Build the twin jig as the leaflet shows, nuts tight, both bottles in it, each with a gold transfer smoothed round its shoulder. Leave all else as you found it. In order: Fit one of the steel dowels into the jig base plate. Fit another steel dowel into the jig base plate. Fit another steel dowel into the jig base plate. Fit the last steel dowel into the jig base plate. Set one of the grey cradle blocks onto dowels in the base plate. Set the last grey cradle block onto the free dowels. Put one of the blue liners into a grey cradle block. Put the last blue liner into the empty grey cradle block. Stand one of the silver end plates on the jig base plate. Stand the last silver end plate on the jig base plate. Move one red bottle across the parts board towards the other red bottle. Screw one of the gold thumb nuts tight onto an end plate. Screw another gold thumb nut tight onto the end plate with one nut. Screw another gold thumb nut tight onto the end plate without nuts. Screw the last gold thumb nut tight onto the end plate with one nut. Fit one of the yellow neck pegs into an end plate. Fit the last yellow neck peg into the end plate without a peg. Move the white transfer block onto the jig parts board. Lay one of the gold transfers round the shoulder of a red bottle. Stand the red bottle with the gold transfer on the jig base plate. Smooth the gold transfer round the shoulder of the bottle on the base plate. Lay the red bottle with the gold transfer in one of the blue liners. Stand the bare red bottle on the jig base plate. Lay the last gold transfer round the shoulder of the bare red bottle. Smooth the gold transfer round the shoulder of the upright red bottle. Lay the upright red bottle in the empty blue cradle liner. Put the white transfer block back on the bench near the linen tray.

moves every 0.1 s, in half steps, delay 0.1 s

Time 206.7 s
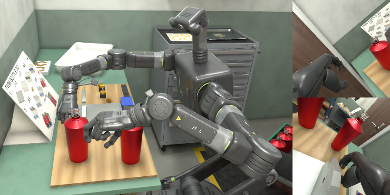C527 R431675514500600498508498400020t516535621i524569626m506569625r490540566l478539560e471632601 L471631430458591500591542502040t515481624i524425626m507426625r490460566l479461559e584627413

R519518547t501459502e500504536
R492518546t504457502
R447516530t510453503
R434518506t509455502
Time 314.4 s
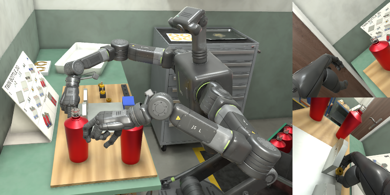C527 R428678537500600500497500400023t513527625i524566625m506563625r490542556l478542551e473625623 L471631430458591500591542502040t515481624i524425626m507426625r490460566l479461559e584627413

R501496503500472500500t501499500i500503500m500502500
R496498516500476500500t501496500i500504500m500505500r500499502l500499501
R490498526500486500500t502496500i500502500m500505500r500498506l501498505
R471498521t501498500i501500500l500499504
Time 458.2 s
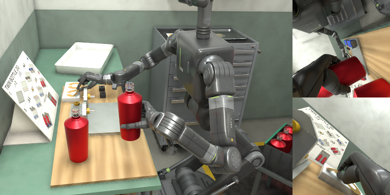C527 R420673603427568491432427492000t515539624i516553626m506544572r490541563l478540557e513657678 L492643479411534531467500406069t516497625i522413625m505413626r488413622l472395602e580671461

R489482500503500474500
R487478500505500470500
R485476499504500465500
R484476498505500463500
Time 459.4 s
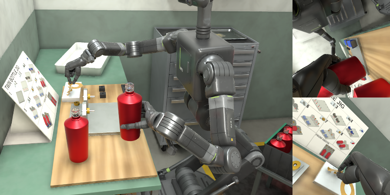C527 R411664602491600499401491487000t515539624i516553626m506544572r490541564l479539558e488637665 L492643479411534531467500406069t516497625i521413625m504413626r488413622l473395602e580671461

R487490500502500482500
R489490500502500490500
R489490500 Lt499444486i499531495r501508499l499501501
R489490500
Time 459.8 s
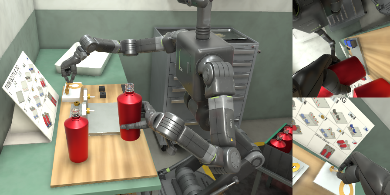C527 R408662602500600500401500487000t515539624i516553626m506544572r490541564l479539558e485634661 L492643479411534531467500406069t516497625i521413625m504413626r488413622l473395602e580671461

R489490500
R489490500
R489490500
R491490501
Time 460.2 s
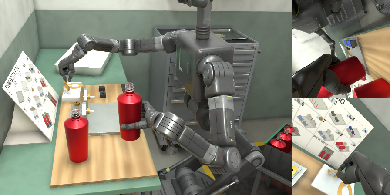C527 R406661601500600500401500487000t515539624i516553626m506544572r490541564l479539558e483633659 L492643479411534531467500406069t516497625i521413625m504413626r488413622l472395602e580671461

R493488502
R495486502
R497486501
R500484500
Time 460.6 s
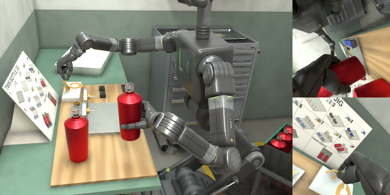C527 R404658601500600500401500487000t515539624i516553626m506544572r490541564l479539558e482632658 L492643479411534531467500406069t516497625i521413625m504413626r488413622l472395602e580671461

R501482503
R503484503
R503488503
hold
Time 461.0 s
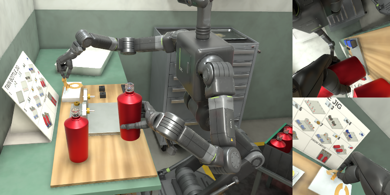C527 R404656601500600500401500487000t515539624i516553626m506544572r490541564l479539558e482631658 L492643479411534531467500406069t516497625i521413625m504413626r488413622l472395602e580671461

hold
hold
hold
hold
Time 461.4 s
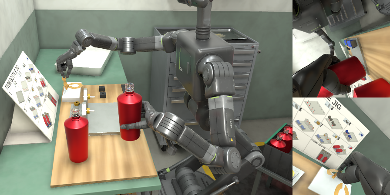C527 R404656601500600500401500487000t515539624i516553626m506544572r490541564l479539558e482631658 L492643479411534531467500406069t516497625i521413625m504413626r488413622l472395602e580671461

hold
R504498501 Lt498444486m501517497
hold
hold
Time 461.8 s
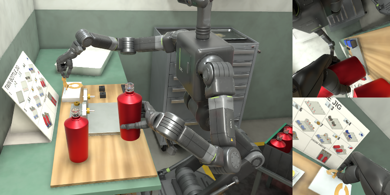C527 R404656601500600500401500487000t515539624i516553626m506544572r490541564l479539558e482631658 L492643479411534531467500406069t516497625i521413625m504413626r489413622l472395602e580671461

hold
hold
hold
hold
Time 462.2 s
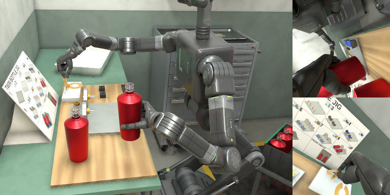C527 R404656601500600500401500487000t515539624i516553626m506544572r490541564l479539558e482631658 L492643479411534531467500406069t516497625i521413625m505413626r489413622l472395602e580671461

hold
hold
hold
hold
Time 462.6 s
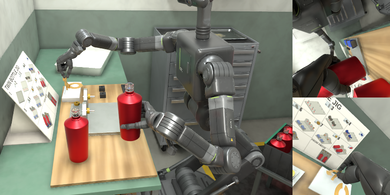C527 R404656601500600500401500487000t515539624i516553626m506544572r490541564l479539558e482631658 L492643479411534531467500406069t516497625i521413625m505413626r489413622l472395602e580671461

hold
hold
hold
hold
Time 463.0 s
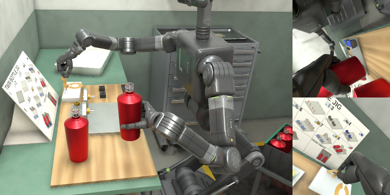C527 R404656601500600500401500487000t515539624i516553626m506544572r490541564l479539558e482631658 L492643479411534531467500406069t516497625i521413625m505413626r489413622l472395602e580671461

hold
hold
hold
hold
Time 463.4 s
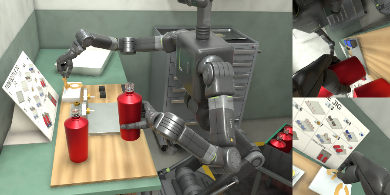C527 R404656601500600500401500487000t515539624i516553626m506544572r490541564l479539558e482631658 L492643479411534531467500406069t516497625i521413625m505413626r489413622l472395602e580671461

hold
hold
hold
hold
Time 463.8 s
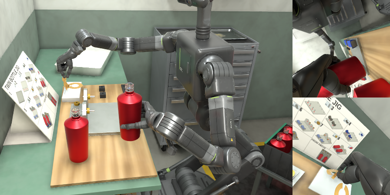C527 R404656601500600500401500487000t515539624i516553626m506544572r490541564l479539558e482631658 L492643479411534531467500406069t516497625i521413625m505413626r489413622l472395602e580671461

hold
hold
hold
Lt497444486r500509500l501501501
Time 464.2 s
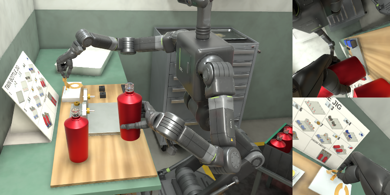C527 R404656601500600500401500487000t515539624i516553626m506544572r490541564l479539558e482631658 L492643479411534531467500406069t516497625i521413625m505413626r489413622l472395602e580671461

hold
hold
hold
hold
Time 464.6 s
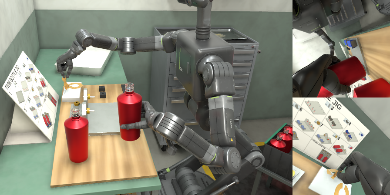C527 R404656601500600500401500487000t515539624i516553626m506544572r490541564l479539558e482631658 L492643479411534531467500406069t516497625i521413625m505413626r488413622l473396603e580671461

hold
hold
hold
hold
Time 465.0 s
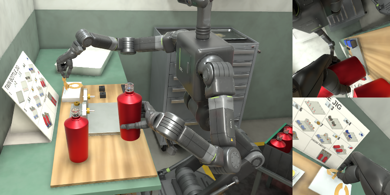C527 R404656601500600500401500487000t515539624i516553626m506544572r490541564l479539558e482631658 L492643479411534531467500406069t516497625i521413625m505413626r488413622l473396603e580671461

hold
hold
hold
hold
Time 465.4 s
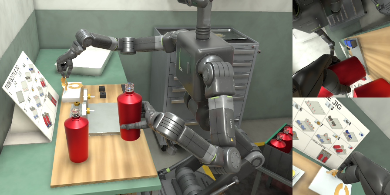C527 R404656601500600500401500487000t515539624i516553626m506544572r490541564l479539558e482631658 L492643479411534531467500406069t516497625i521413625m505413626r488413622l473396603e580671461

Ll499501501
hold
hold
Ll499500500
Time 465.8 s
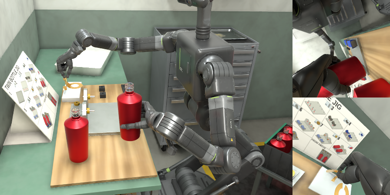C527 R404656601500600500401500487000t515539624i516553626m506544572r490541564l479539558e482631658 L492643479411534531467500406069t516497625i521413625m505413626r488413622l473397603e580671461

hold
hold
hold
hold
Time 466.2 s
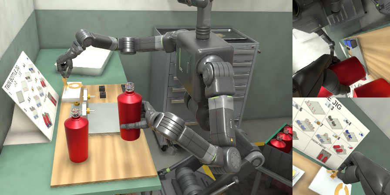C527 R404656601500600500401500487000t515539624i516553626m506544572r490541564l479539558e482631658 L492643479411534531467500406069t515497625i521413625m505413626r488413622l472396602e580671461

hold
hold
hold
hold
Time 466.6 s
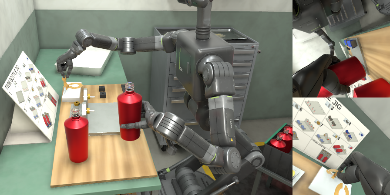C527 R404656601500600500401500487000t515539624i516553626m506544572r490541564l479539558e482631658 L492643479411534531467500406069t515497625i521413625m505413626r488413622l472396602e580671461

hold
hold
hold
hold
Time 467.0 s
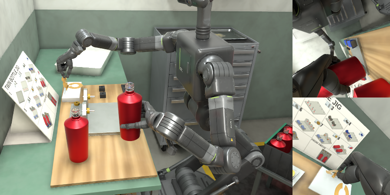C527 R404656601500600500401500487000t515539624i516553626m506544572r490541564l479539558e482631658 L492643479411534531467500406069t515497625i521413625m505413626r488413622l472396602e580671461

Lt499444486r500508499l501500500
hold
hold
hold
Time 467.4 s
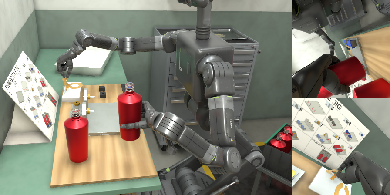C527 R404656601500600500401500487000t515539624i516553626m506544572r490541564l479539558e482631658 L492643479411534531467500406069t515497625i521413625m505413626r488413622l473395602e580671461

hold
hold
hold
hold
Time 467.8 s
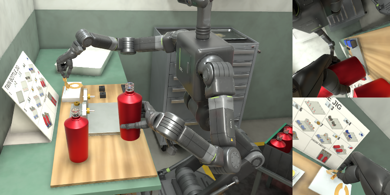C527 R404656601500600500401500487000t515539624i516553626m506544572r490541564l479539558e482631658 L492643479411534531467500406069t515497625i521413625m505413626r488413622l473395602e580671461

hold
Lt500444486r501509500l499501501
hold
hold
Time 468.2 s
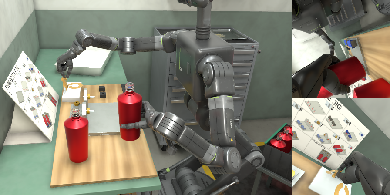C527 R404656601500600500401500487000t515539624i516553626m506544572r490541564l479539558e482631658 L492643479411534531467500406069t515497625i521413625m505413626r488413622l472395602e580671461

hold
hold
hold
hold
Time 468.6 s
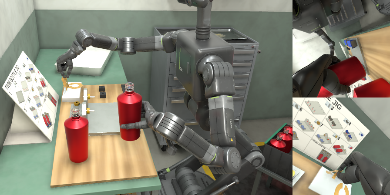C527 R404656601500600500401500487000t515539624i516553626m506544572r490541564l479539558e482631658 L492643479411534531467500406069t515497625i521413625m505413626r489413622l472395602e580671461

hold
hold
hold
hold
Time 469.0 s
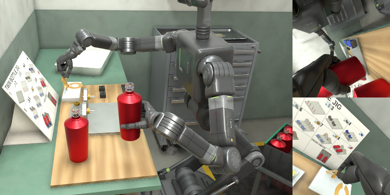C527 R404656601500600500401500487000t515539624i516553626m506544572r490541564l479539558e482631658 L492643479411534531467500406069t515497625i521413625m505413626r489413622l472395602e580671461

hold
hold
hold
hold
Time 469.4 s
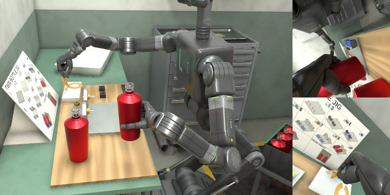C527 R404656601500600500401500487000t515539624i516553626m506544572r490541564l479539558e482631658 L492643479411534531467500406069t515497625i521413625m505413626r489413622l472395602e580671461

hold
hold
hold
hold
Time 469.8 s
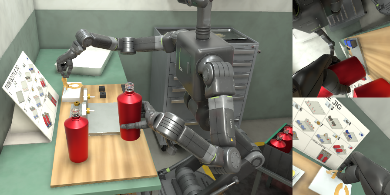C527 R404656601500600500401500487000t515539624i516553626m506544572r490541564l479539558e482631658 L492643479411534531467500406069t515497625i521413625m505413626r489413622l472395602e580671461

hold
hold
hold
hold
